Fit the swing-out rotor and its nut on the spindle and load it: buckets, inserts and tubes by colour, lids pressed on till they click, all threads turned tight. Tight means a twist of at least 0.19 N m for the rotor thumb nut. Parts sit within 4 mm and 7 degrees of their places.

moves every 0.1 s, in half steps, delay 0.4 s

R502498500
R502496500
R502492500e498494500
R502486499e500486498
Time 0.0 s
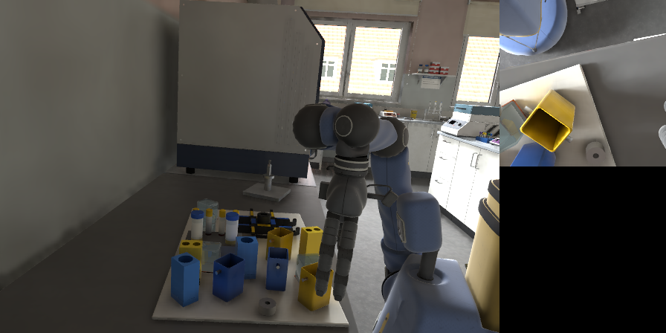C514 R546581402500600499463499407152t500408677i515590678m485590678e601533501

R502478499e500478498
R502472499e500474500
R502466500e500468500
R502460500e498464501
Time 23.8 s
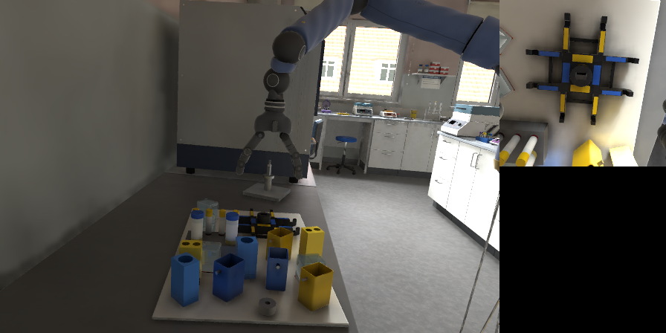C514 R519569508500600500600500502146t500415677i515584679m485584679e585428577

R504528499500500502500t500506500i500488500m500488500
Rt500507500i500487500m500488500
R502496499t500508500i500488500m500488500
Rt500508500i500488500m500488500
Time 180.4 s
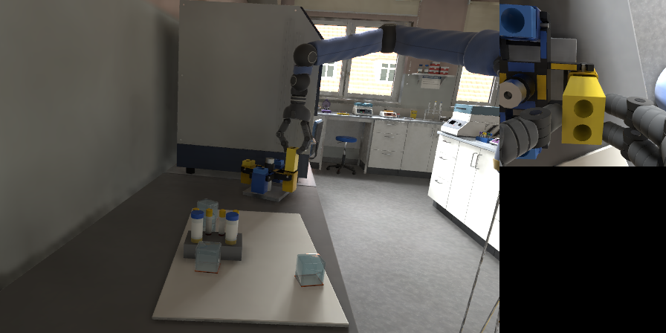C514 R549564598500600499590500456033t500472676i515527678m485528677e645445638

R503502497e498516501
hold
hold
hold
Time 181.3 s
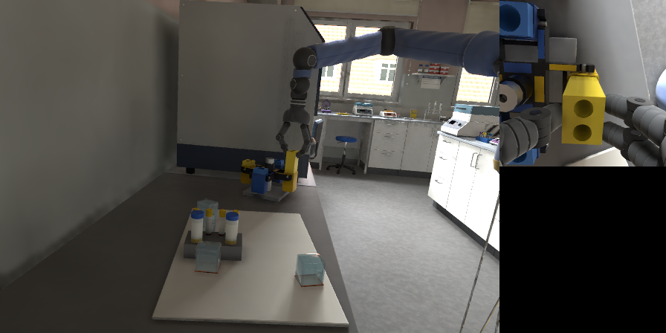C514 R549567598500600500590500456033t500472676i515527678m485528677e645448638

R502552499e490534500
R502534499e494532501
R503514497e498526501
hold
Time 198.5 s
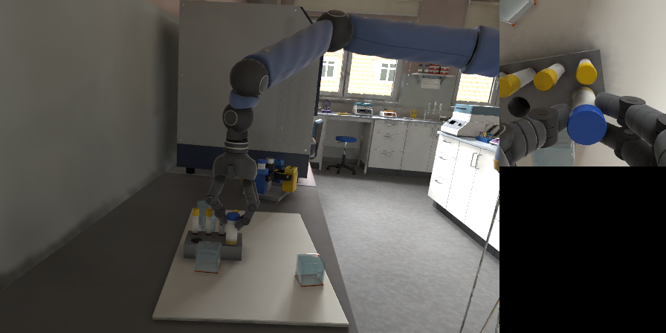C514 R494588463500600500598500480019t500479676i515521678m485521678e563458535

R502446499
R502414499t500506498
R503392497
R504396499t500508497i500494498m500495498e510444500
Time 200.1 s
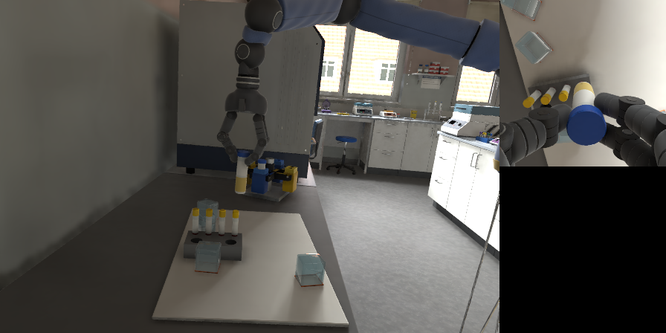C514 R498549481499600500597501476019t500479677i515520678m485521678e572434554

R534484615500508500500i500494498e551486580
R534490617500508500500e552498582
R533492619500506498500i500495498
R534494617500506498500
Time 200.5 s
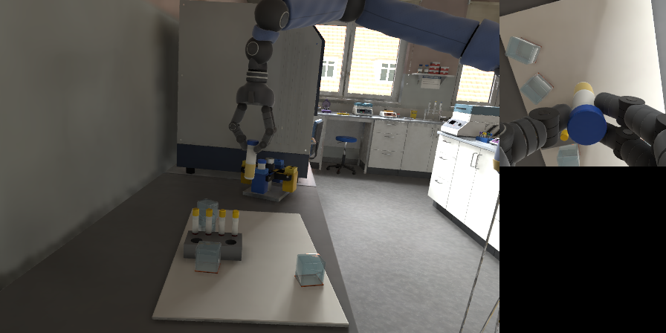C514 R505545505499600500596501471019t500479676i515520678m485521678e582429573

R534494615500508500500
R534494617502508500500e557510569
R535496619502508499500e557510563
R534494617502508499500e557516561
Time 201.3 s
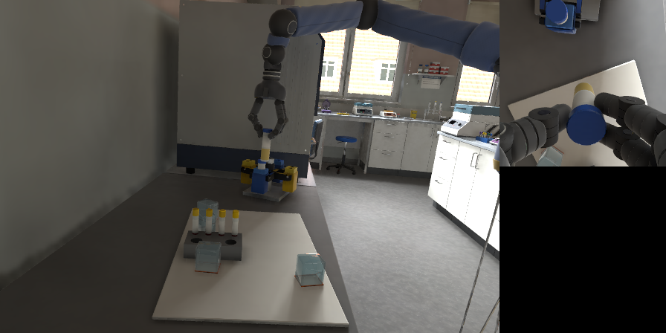C514 R520543561500600500592500460018t500479676i515520678m485521678e612429612

R534500617502508500500e555522544
R534504617502508500500i500495498
R532506615502508500500t500507498i500494498
R532512608502506500500t500506498i500495498
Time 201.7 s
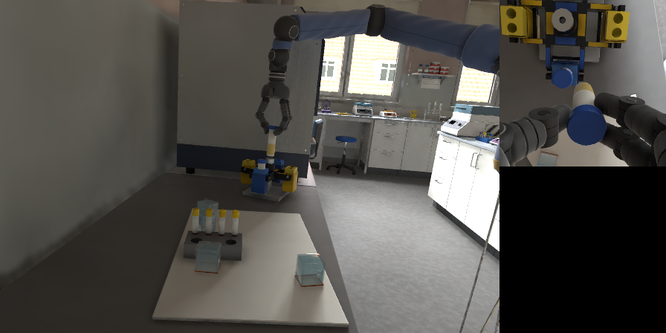C514 R526544586500600499589500455018t500479676i515520678m485521678e626433624

R528514599502506500500t500507497i500494498
R523520584502506499500t500508497m500494498
R519524566t500509497i500493498m500493498
R513528542502502500500
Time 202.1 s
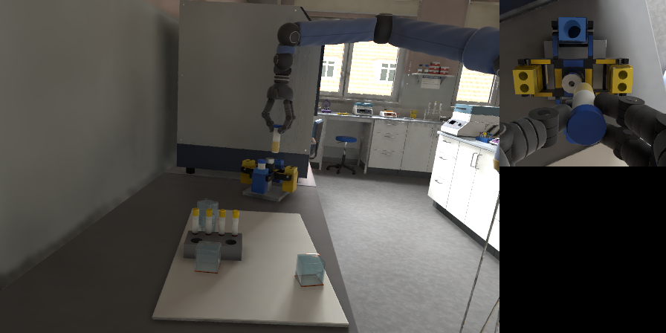C514 R532545609499600499587500451018t500479676i515520678m485521678e636437631

R509528523t500506498i500495498m500495498
R506516508502502500500
Rm500495499
R503494497
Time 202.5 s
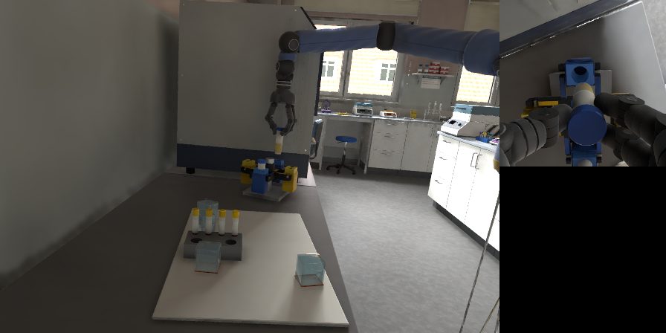C514 R537552627500600499585500448018t500480676i515520678m485520678e644444637

hold
hold
hold
R502498500
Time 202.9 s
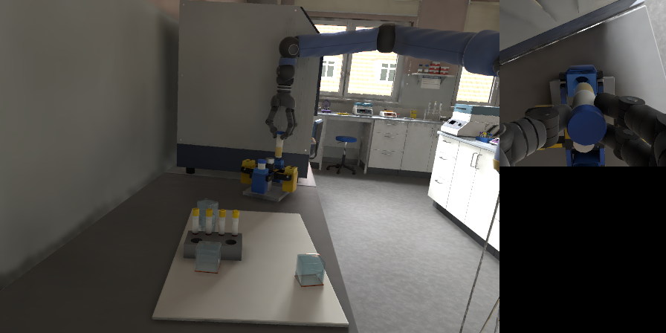C514 R538554628500600500585500447018t500479676i515520678m485521678e644445637

R501500502498500500500
R501502504
R501504504498500500500
R501506502498500500500
R502506500
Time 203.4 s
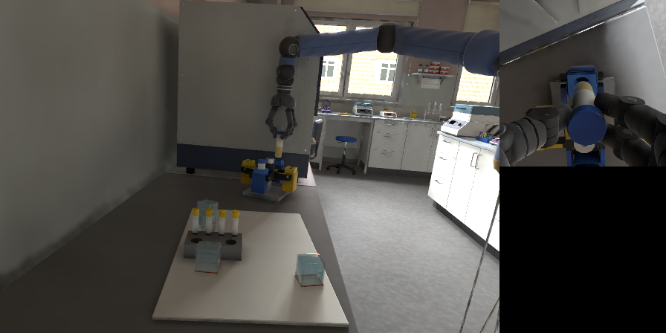C514 R538555629500600500585500447018t500479676i515520678m485521678e644445637

R500506498
R500506498500500500500
R503506497
R503506497
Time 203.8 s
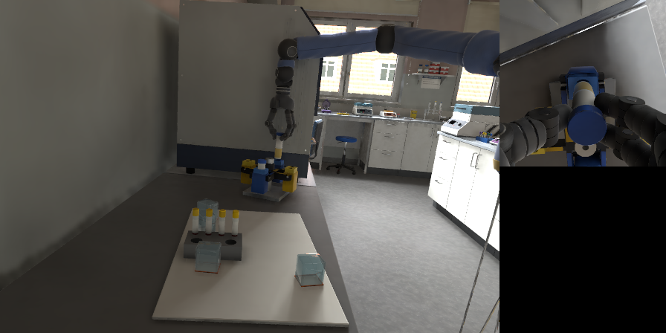C514 R537557630501600498585498447018t500479676i515520678m485521678e643446637

R502504499
R502500499
hold
hold
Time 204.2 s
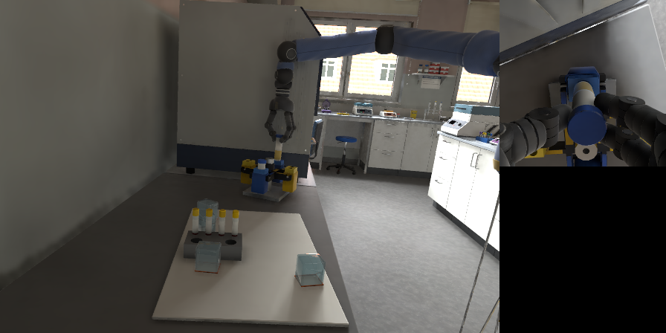C514 R537559630501600498585498447018t500479676i515520678m485521678e643446637

hold
R505522497
R505548497498500500500
R502566499
R500568498500500500500t500507497i500494498m500493497e482540498
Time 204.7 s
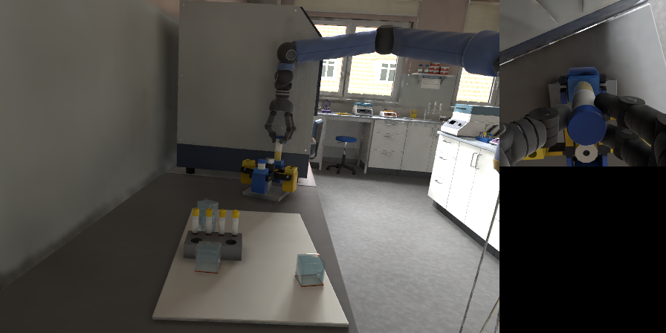C514 R537560630501600498585498447018t500479676i515520678m485521678e642447637

R503556497t500508497i500493498e486536499
R505538497m500492497e488522497
R503516497t500509497m500493498
Rt500507497i500494498m500494498
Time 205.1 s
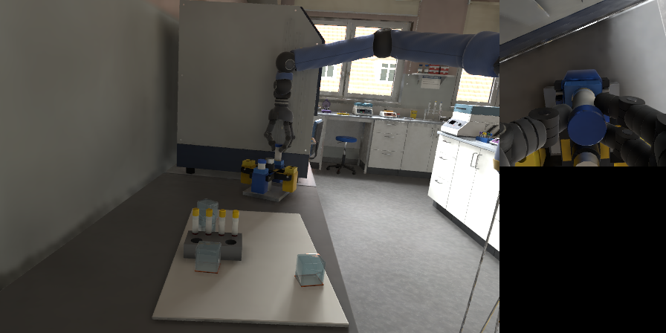C514 R537571630502600497585497447018t500479676i515520678m485521678e641450636

Rt500506498i500495499m500495498
Ri500496499
Rt500505499i500497499m500496499
Rt500502500i500499500m500499500
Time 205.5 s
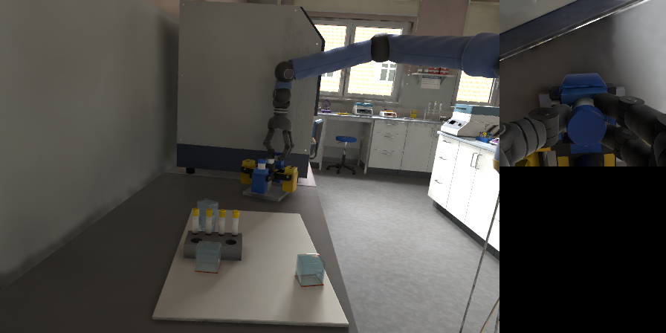C514 R537578630501600498585497447018t500479676i515520678m485520677e639455636

R502496499t500499500i500501500m500501500
Rt500498500i500502500m500502500
Rt500497500i500503500m500503500
Rt500496500i500505500m500504500
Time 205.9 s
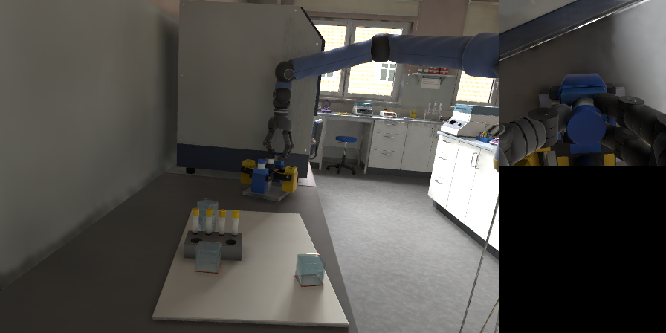C514 R537578630501600498585498447019t500479676i515520678m485520678e639455636

Rt500494500i500508500m500506500
Ri500508500m500504500
Ri500507500
R503484497i500502500m500501500
R503464497i500499500
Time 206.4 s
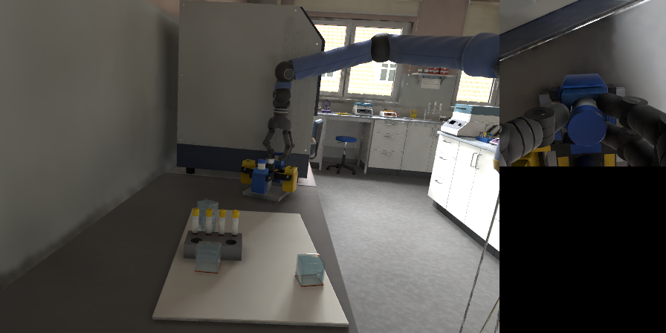C514 R537578630501600497585497447029t500474677i515525678m485525678e639455636

R501452488
R496452472500502500500
R490458448500504500500
R481464424500508500500e466480479
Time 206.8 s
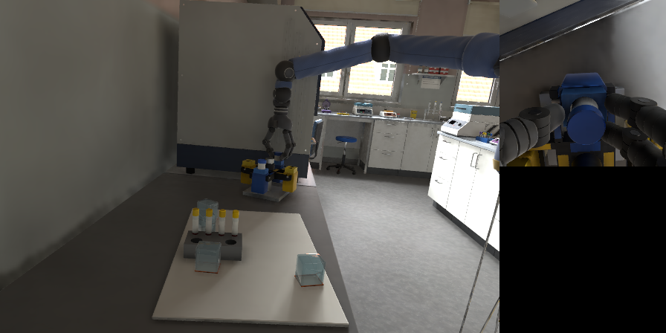C514 R537577630501600497585497447036t500471677i515530678m485528678e639455637

R476470402500510498500t500505500i500496500m500496500
R472474384500510500500
R473482374500512500500t500505500i500496500m500496500
R471486374500512500500i500496500m500497500e438490460
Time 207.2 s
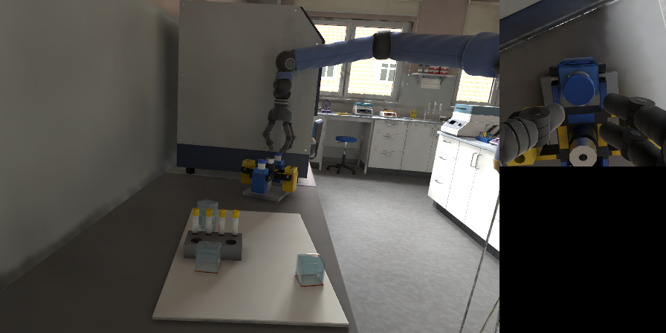C514 R535567620501600497583498445035t500471677i515529678m485528678e638451635

R471490374500512500500t500503499i500499500m500499500e431486453
R469492371500512500500t500501500i500498500m500498500e432490451
R469496371500512500500t500503499m500499500e432496449
R469496371500512500500t500506498i500496499m500496499e429500444
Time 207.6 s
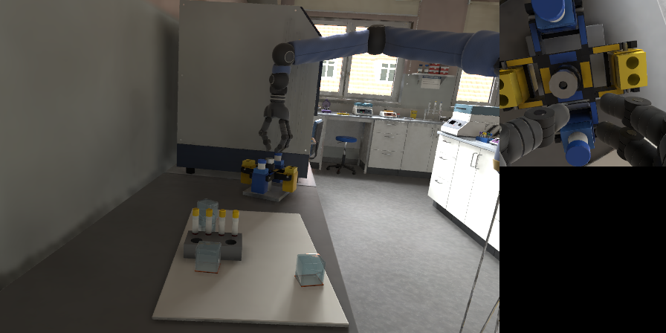C514 R528563594501600498578498438025t500476677i515524678m485524678e627447628

R469496371498512501500t500499500i500499500m500500501e430498440
R469496371498512501500t500497501e431498436
R471498372500512500500i500501501m500501501e429502429
R471498372500512500500e429506425
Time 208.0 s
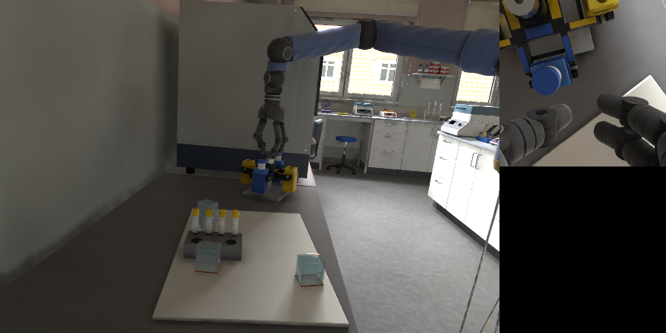C514 R522563571501600499573499431021t500478676i515523678m485522678e616445620

R469498371500512502500e432506422
R469500373500512502500e434506416
R469502373500512502500
R469506371500512500500
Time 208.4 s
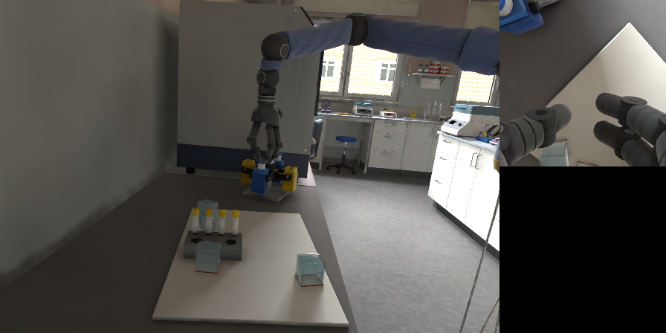C514 R514563543501600499566499425022t500477676i515522678m485522678e600444605

R469508373500512500500
R470510376500512502500e445514403
R473516382500510502500
R475518391500510502500
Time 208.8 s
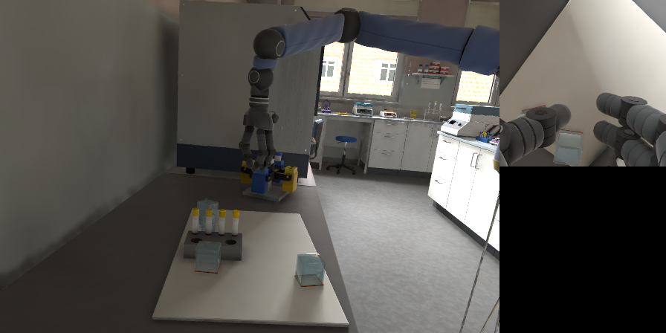C514 R507564516500600500559500419023t500477676i515522678m485522678e586444587

R479524407500510502500
R484526428500506502500
R489530450500504500500
R493530468
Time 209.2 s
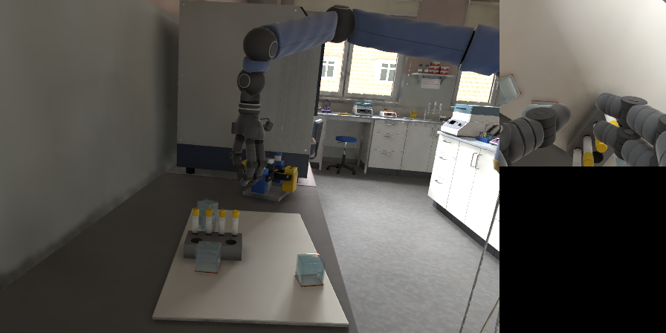C514 R500568490500600500552500415023t500477676i515522678m485522678e574447566

R498524483500502502500
hold
hold
hold
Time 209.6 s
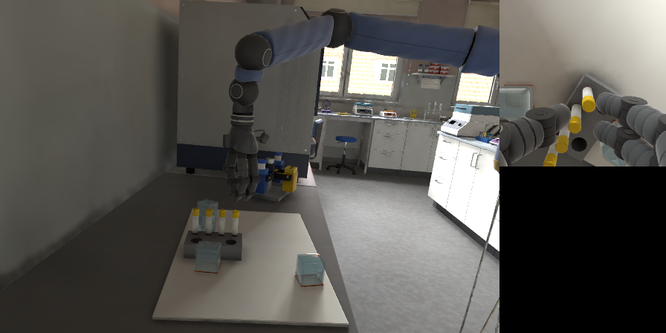C514 R496574476501600500548500412023t500477676i515522678m485522678e568453551

hold
R501520496
R499542496e493528486
R500550498e493532486
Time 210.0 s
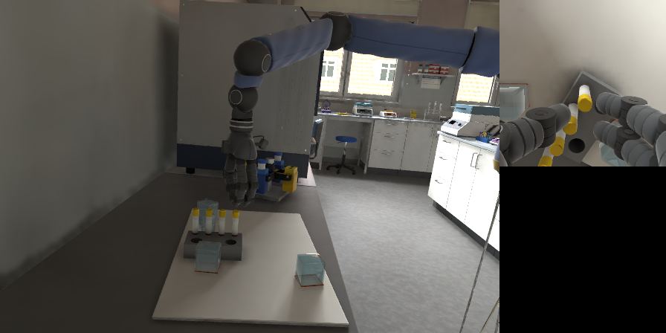C514 R496577475500600500547500412023t500477676i515522678m485522678e567455550

R502542499t500504500i500496500m500495500e496530493
R504526499t500505500i500495500m500494500e497522495
Ri500495500m500494500
R502498499t500505500i500495500m500494500
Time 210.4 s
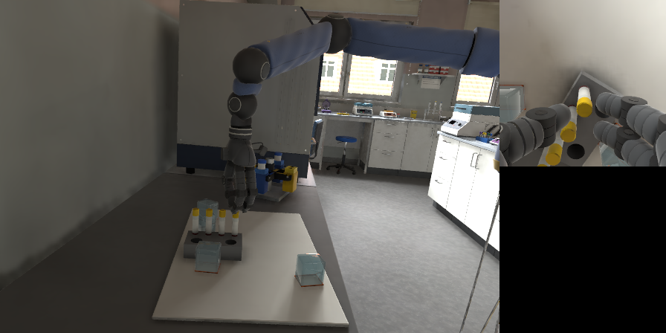C514 R495583474500600500547500412023t500477676i515522678m485522678e566458548

Rt500505500i500495500m500494500
R502500499i500495500m500494500
Rt500499500i500494500m500494499
Rt500502499i500498499m500498499
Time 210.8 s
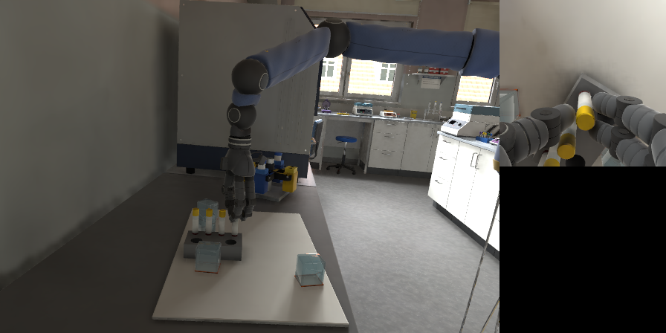C514 R495588475500600500547500412011t500482676i515517678m485516679e566461548

Rt500506498i500497498m500497498
R502494499t500511496i500495497m500495497
R502474499t500511496i500493497m500494497
R502450499i500492497
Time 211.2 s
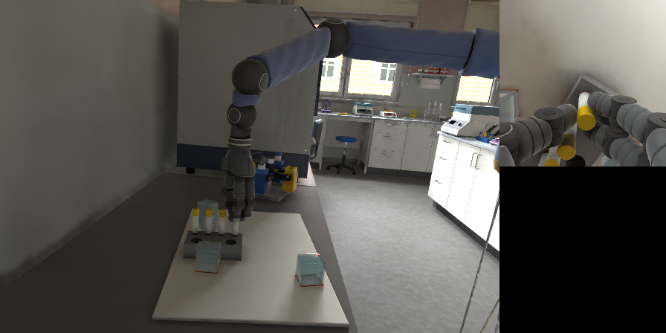C514 R495588475500600500547500412006t500483677i515513679m485511679e566461548

R504432501
R505426503
R503430513
R504438526e510462517
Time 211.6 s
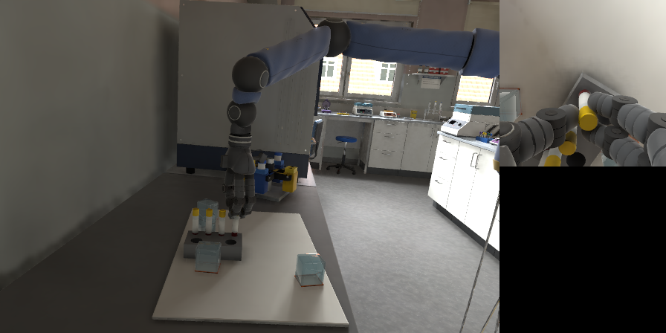C514 R495583475500600500547500412003t500487676i515514678m485510677e566459549

R504448542e516446520
R505452555e519444525
R506456567
R508460578
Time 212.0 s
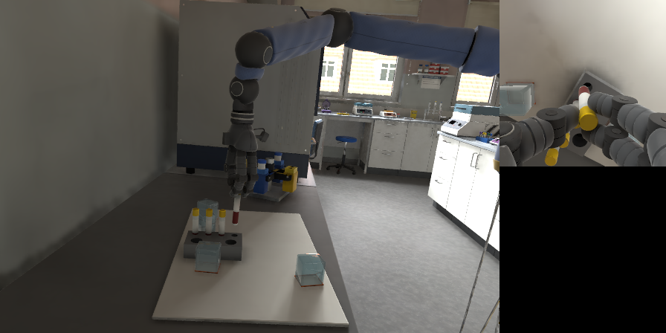C514 R496571477499600500547500412003t500487676i515514678m485510677e568452552

R509470591
R508474596
R508478605e533490561
R508480611e536488562
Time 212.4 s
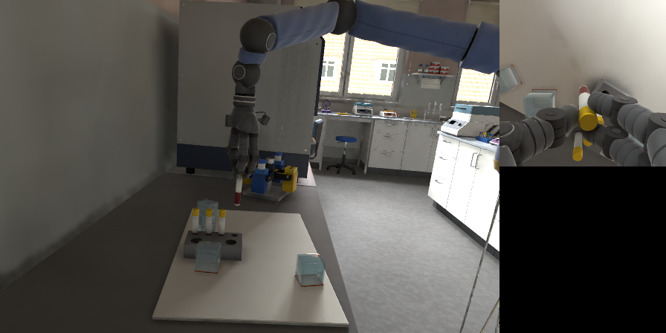C514 R497560492499600500547500412003t500487676i515514678m485510677e574440563

R509482615500498500500e539494567
R510488620e539504567
R509490624e539502561
R509494624
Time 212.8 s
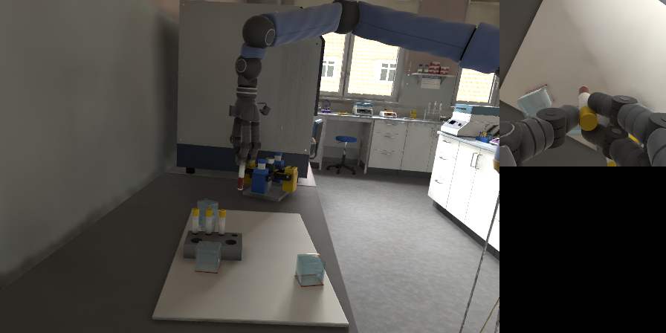C514 R498556515499600500547500412003t500487676i515514678m485510677e582437578

R510496622
R510496620
R510496622e533508543
R510496622i500491497m500496499e530504536
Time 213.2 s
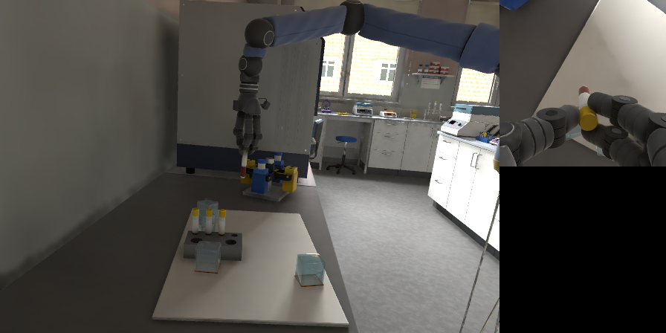C514 R500554542500600499548499412003t500487676i515514678m485510677e592437593

R510496620e529508534
R510496622e527516533
R508496621e525524533
R508496619e522522528
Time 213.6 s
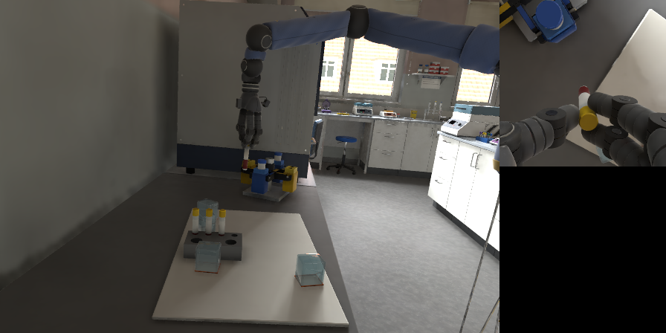C514 R501555569500600499548499412003t500487676i515514678m485510677e601438604

R509496617e516518520
R509496609e511512513
R509496584
R508496553
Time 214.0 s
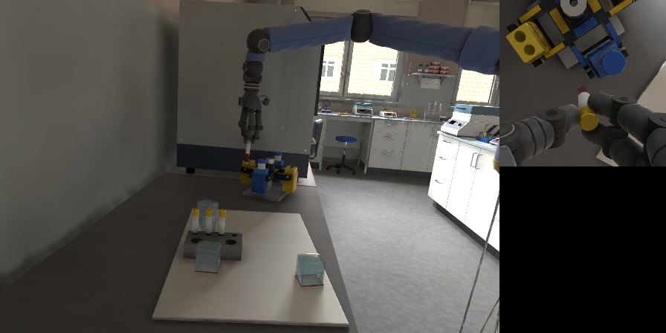C514 R503555593500600499548499412003t500487676i515514678m485510678e607440611

R505496524
Rt500505498i500493497m500498500
hold
R503496497502500500500m500498499
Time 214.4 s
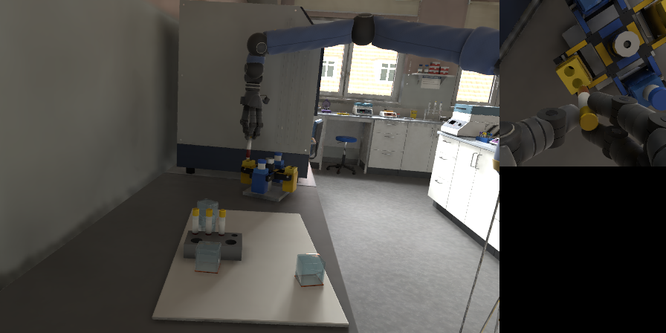C514 R504555614500600499548499412003t500487676i515514678m485510678e612442615

hold
R500500498498500500500
R500504498495500497500
R500508498495500497500
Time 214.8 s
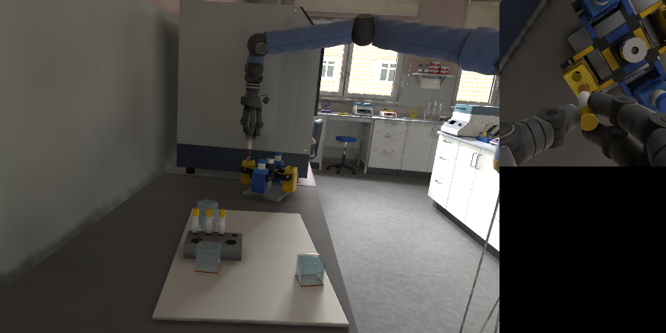C514 R504555616500600500548500412003t500486676i515514678m485510678e612442616

R500508498
R502508499498500500500
R503506497
R503506497
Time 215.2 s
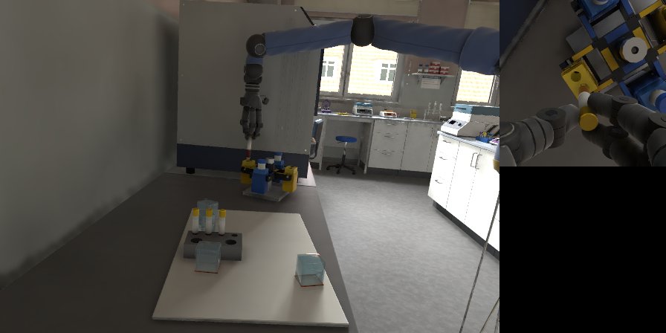C514 R504556616501600497548497412003t500486676i515514678m485510678e611443615

R503506497
hold
hold
hold
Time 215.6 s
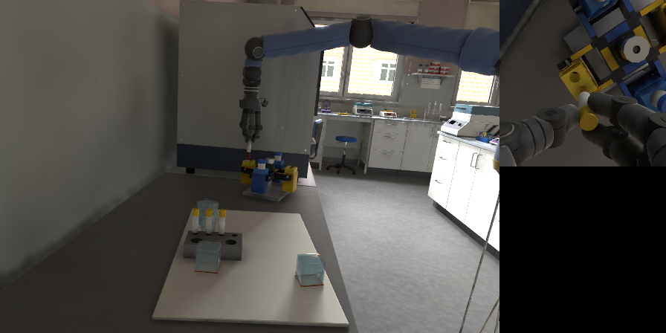C514 R504559616502600496548496412003t500486676i515514678m485510678e610444615

hold
hold
hold
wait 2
R503520497
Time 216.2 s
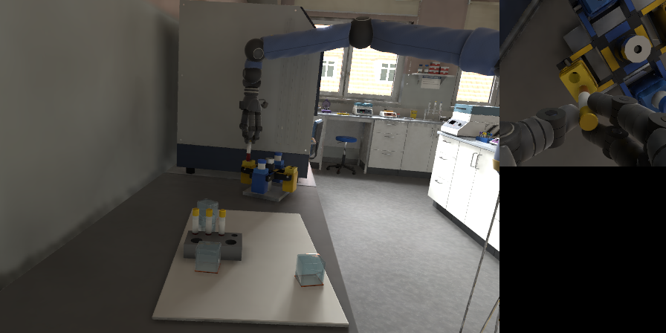C514 R504559616502600496548496412003t500486676i515514678m485510678e610445615

R503548497
R502568499
R502570499
R505558497e483536492
R505540497t500507497i500492496e484526490
R503516497500500502500t500508497i500491496m500497499e489518493
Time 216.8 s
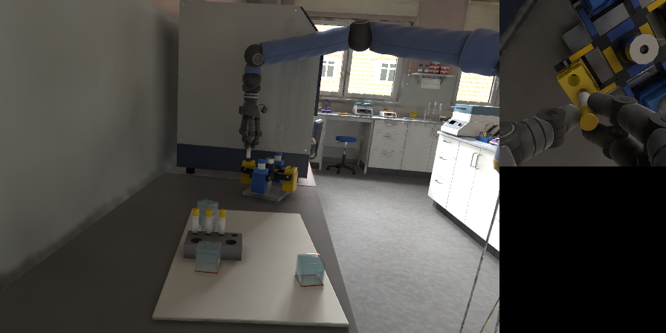C514 R504566616502600496548496412003t500486676i515514678m485510678e609448615

Rt500506498i500493497m500498500e491512494
Rt500506497i500492497
hold
Rt500505498i500494498
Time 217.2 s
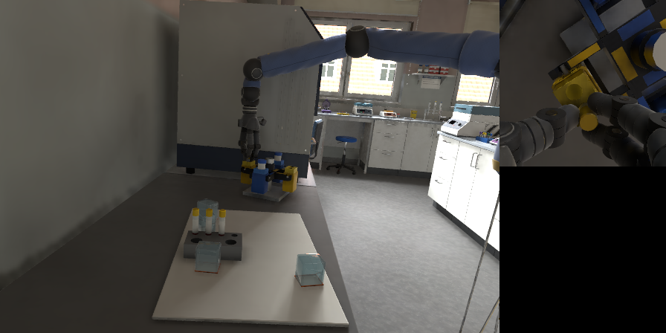C514 R504578616502600496548495412003t500487676i515514678m485510678e607454614

Rt500502500i500498500m500499500
R503496497t500499500i500501500m500501500
Rt500498500i500502500m500503500
Rt500497500i500503500m500504500
Rt500495500i500504500m500505500
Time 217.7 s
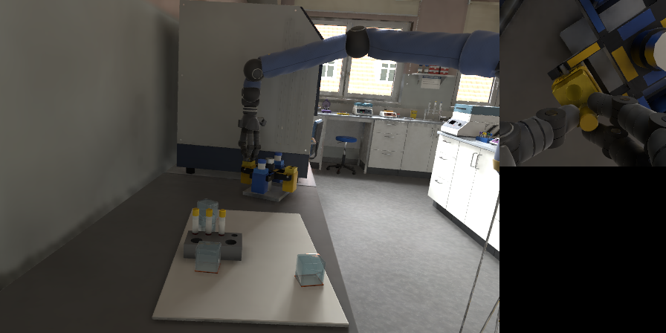C514 R504578616502600496548496412003t500486676i515514678m485510678e607454614

Rt500492501i500507500m500510500
Rt500491501i500505500
Rt500493501m500505500
R505486497t500495500i500501500
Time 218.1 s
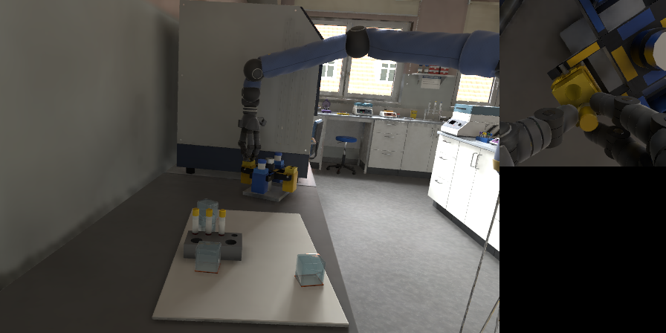C514 R504578616502600496548496412008t500484676i515517678m485513678e607454614

R503468497t500498500
R501456488t500502500i500499500
R501454471t500503500
R498462448t500503500
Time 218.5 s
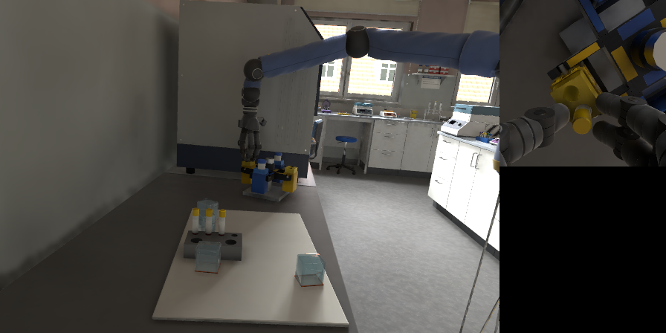C514 R504578616502600496548496412024t500475677i515522678m485521678e607454614

R495470427
R491474407i500501500m500501500e474488473
R490478389e467484465
R488482378502500500500t500499500
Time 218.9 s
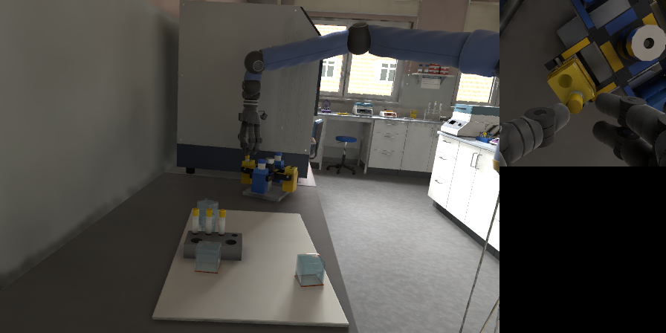C514 R503570610501600496548496412022t500476677i515521678m485521678e608450614

R490488372
R490490372
R490492372
R487492375500500500500e453500446
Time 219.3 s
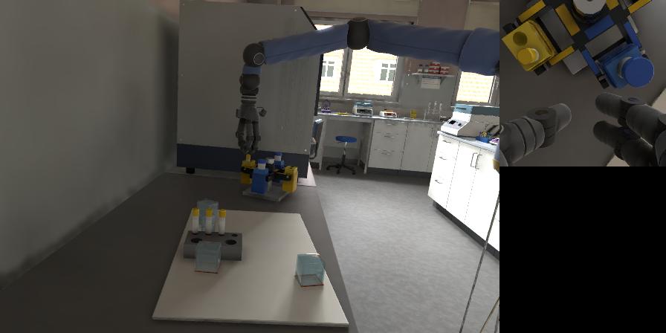C514 R500565588501600497548497412022t500477677i515522678m485522678e603446609

R487494374e451498439
R488494372e451500437
R490496372500500500500e448508432
R488498372e449508428
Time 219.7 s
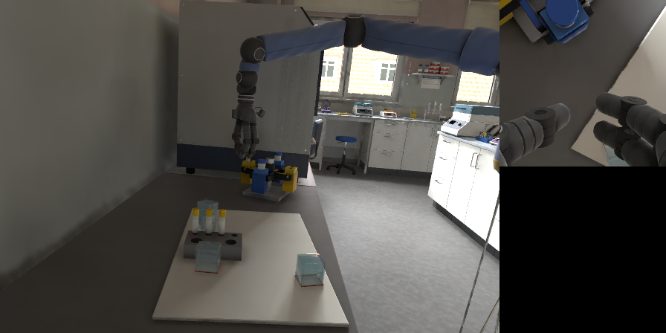C514 R497564561501600498548497412023t500476677i515522678m485522678e595445600

R489502374502500500500e450510424
R487500374e451512420
R487504374e454512417
R488506372500500502500
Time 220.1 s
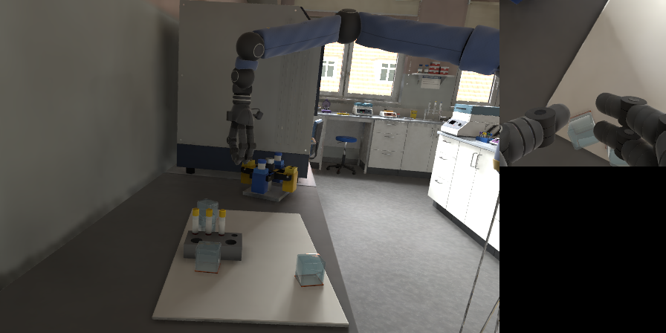C514 R495564537501600498548498412023t500476677i515522678m485522678e587444589

R489508374
R490512380
R490518389502500500500e464522409
R490522403e469522414
